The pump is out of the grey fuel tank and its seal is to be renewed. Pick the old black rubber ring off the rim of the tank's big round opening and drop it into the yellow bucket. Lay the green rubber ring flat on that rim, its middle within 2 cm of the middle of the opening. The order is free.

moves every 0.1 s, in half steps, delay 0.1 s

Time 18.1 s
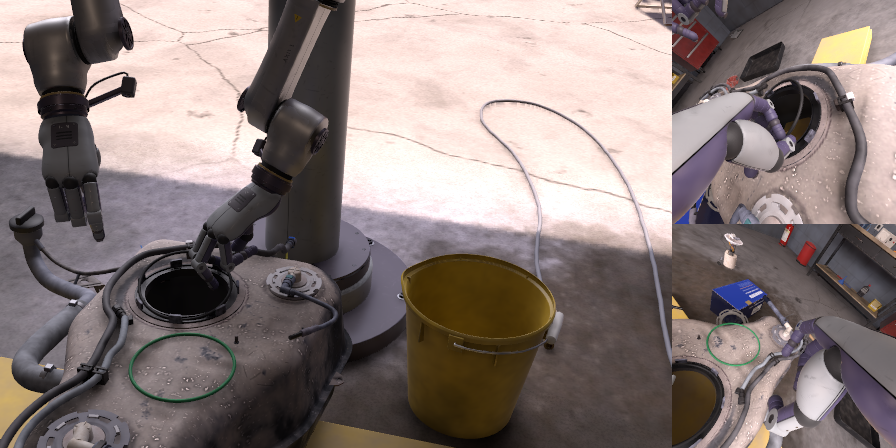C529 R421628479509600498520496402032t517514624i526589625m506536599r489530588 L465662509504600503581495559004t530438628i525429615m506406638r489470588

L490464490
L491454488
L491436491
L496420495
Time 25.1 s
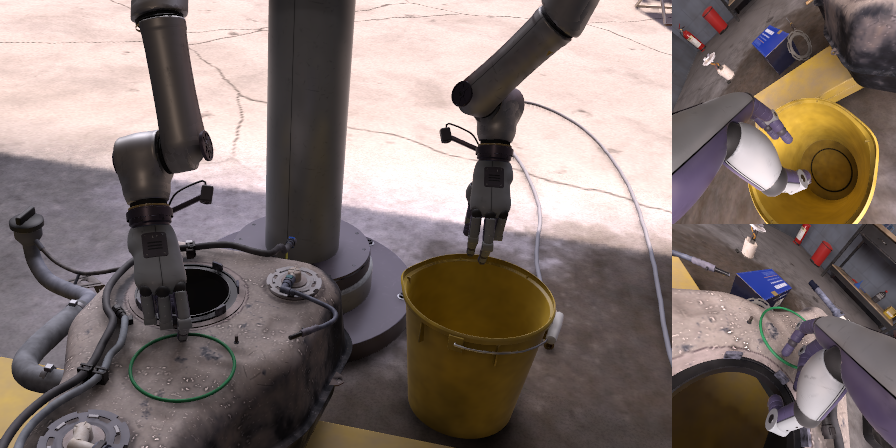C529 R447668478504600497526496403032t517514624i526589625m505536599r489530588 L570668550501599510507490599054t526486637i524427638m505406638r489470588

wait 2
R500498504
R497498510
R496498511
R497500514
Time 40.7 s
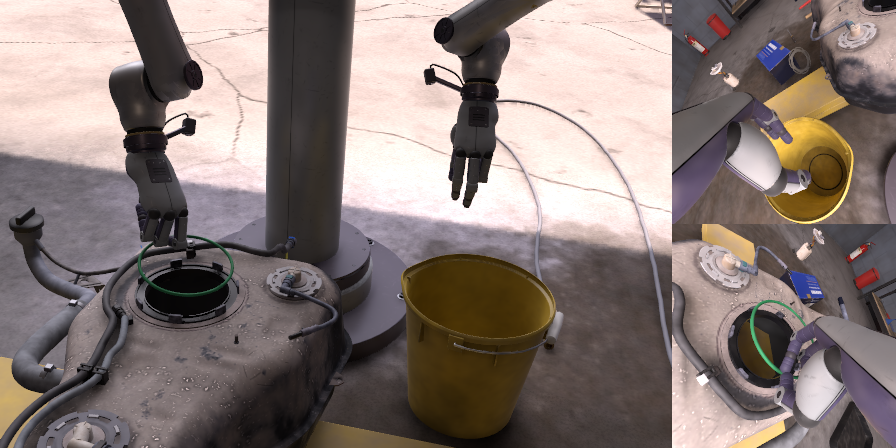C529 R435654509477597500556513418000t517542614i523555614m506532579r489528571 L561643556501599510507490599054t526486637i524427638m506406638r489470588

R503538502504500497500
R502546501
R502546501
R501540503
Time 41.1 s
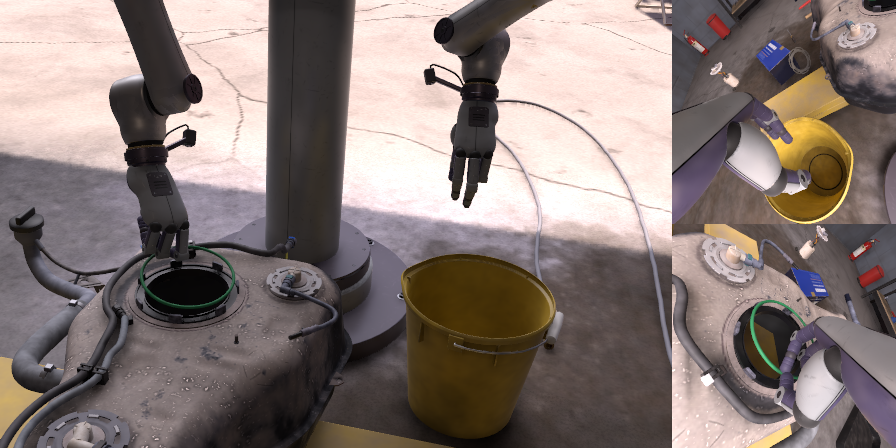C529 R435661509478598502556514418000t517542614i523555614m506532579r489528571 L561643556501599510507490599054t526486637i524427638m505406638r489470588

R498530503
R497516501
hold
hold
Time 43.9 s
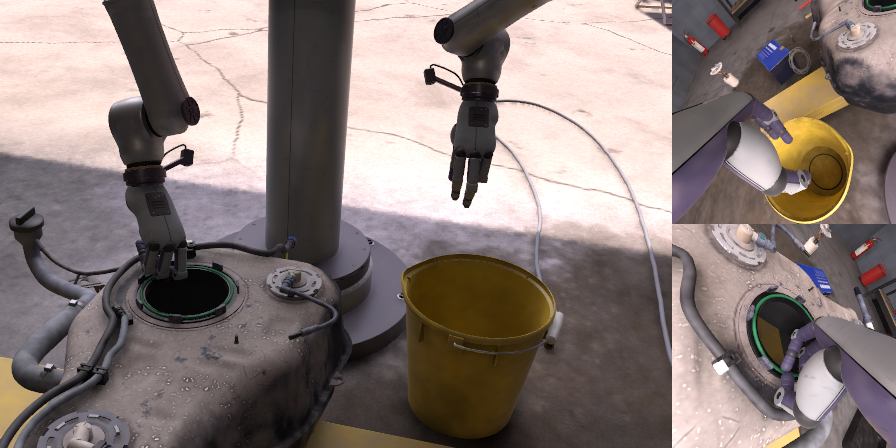C529 R434668511478598502556514418000t516538613i524563613m506534593r489530583 L561643556501599510507490599054t526486637i524427638m505406638r489470588

hold
Ri500502500
Rt501497501i500499500
R499500502
R499494502
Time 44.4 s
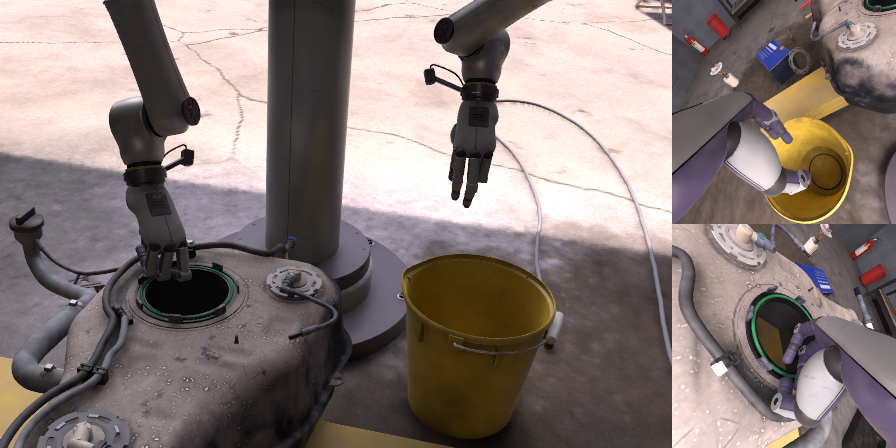C529 R434668511478598502556514418001t517535612i525569614m506536598r489531588 L561643556501599510507490599054t526486637i524427638m506406638r489470588

R499484502
R500466500
R497448501t500501500
R492432502
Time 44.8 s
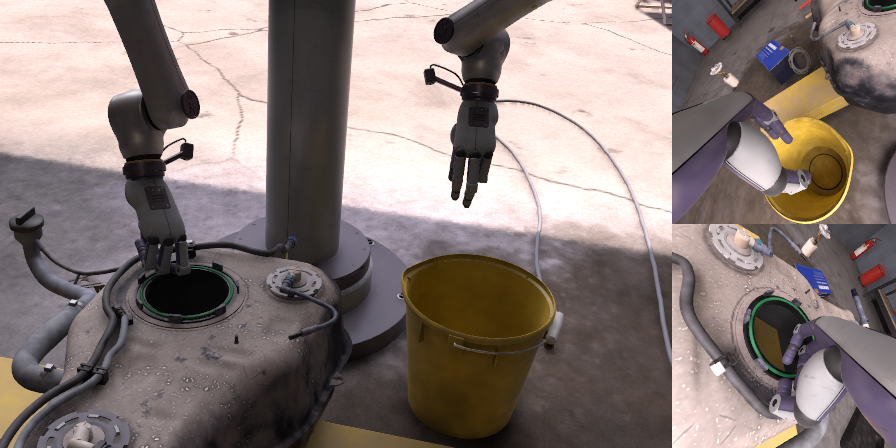C529 R434663511478598502556514418003t517533613i525569614m506536599r489531588 L561643556501599510507490599054t526486637i524427638m506406638r489470588

R483420506
R465420513
R452426517
R445434520
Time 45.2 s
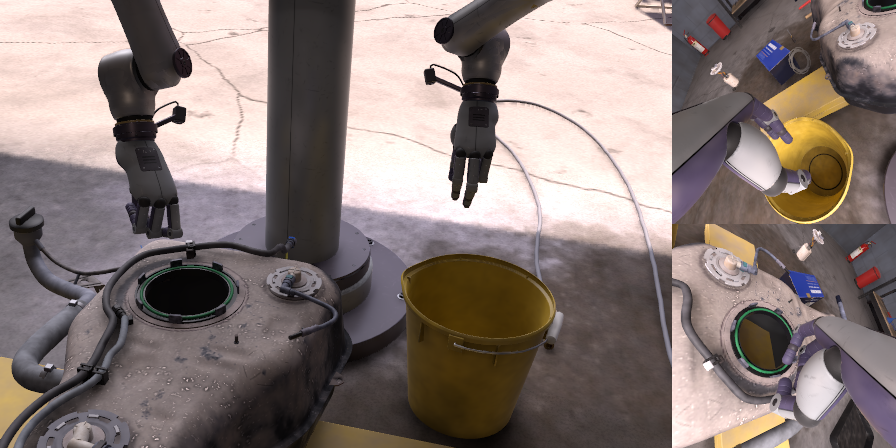C529 R428646513478598501556514418002t517534613i525569614m505536599r489531588 L561643556501599510507490599054t526486637i524427638m505406638r489470588

R448444519
R456458517
R466468511
R483482506
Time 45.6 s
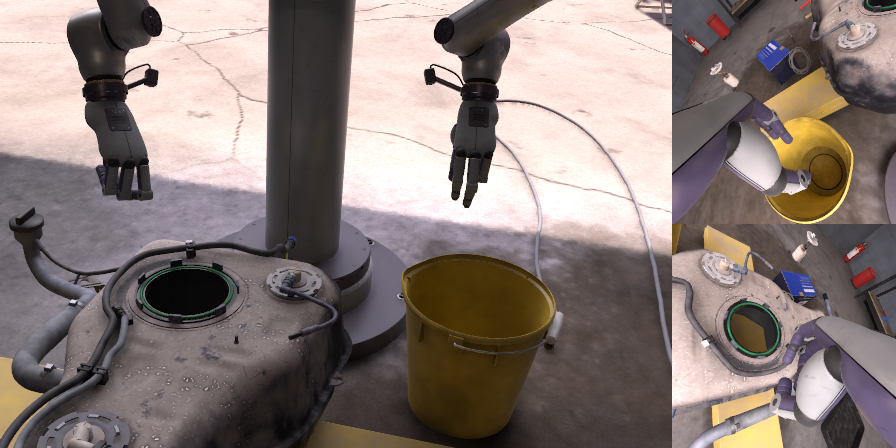C529 R418635517478598502556514418002t517534613i525569614m506536599r489531588 L561643556501599510507490599054t526486637i524427638m505406638r489470588

hold
hold
hold
hold
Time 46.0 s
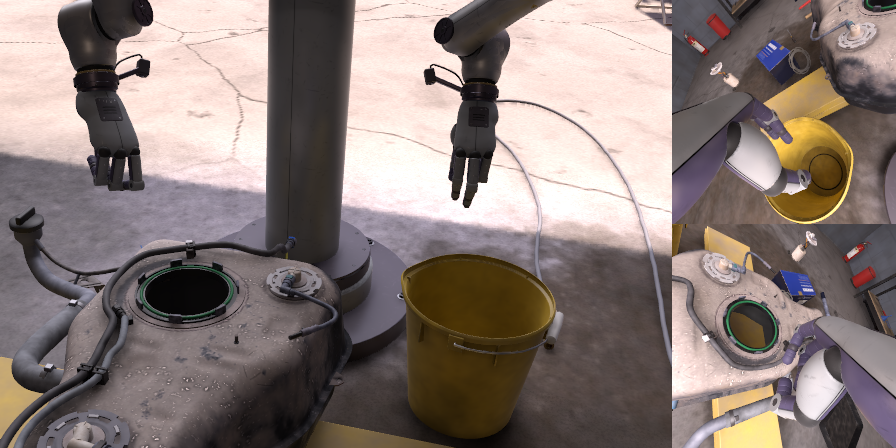C529 R417633517478598502556514418002t517534613i525569614m505536599r489531588 L561643556501599510507490599054t526486637i524427638m505406638r489470588

hold
hold
hold
hold
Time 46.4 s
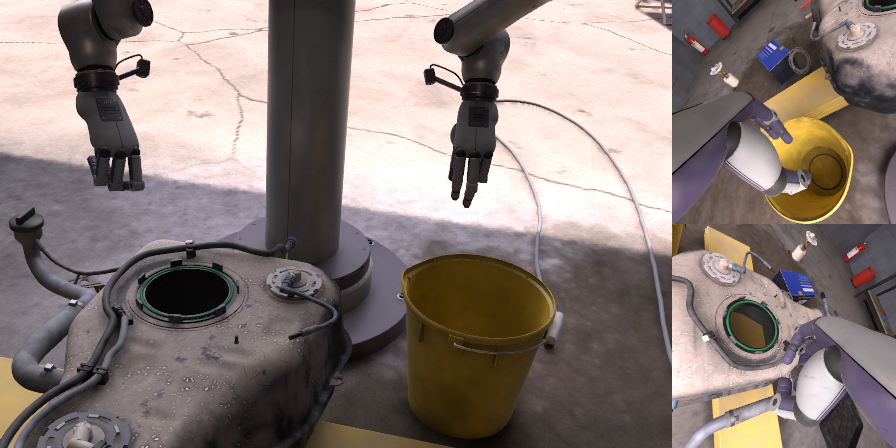C529 R417633517478598502556514418002t517534613i525569614m505536599r489531588 L561643556501599510507490599054t526486637i524427638m506406638r489470588

hold
hold
hold
hold
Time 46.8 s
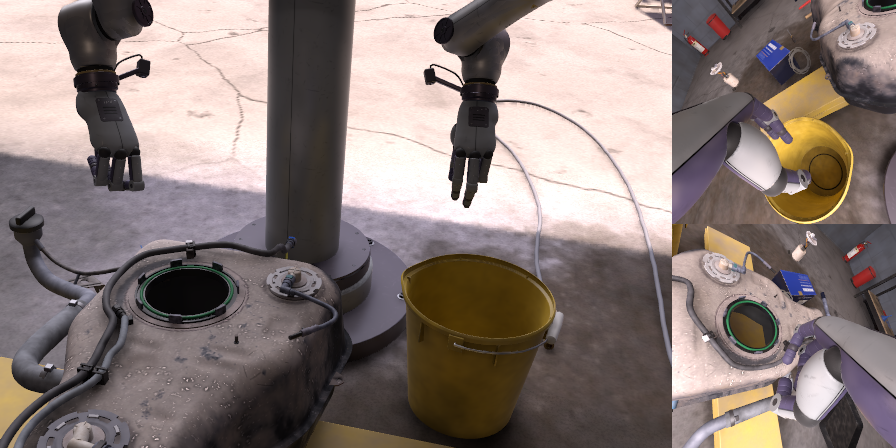C529 R417633517478598502556514418002t517534613i525569614m505536599r489531588 L561643556501599510507490599054t526486637i524427638m505406638r489470588

done
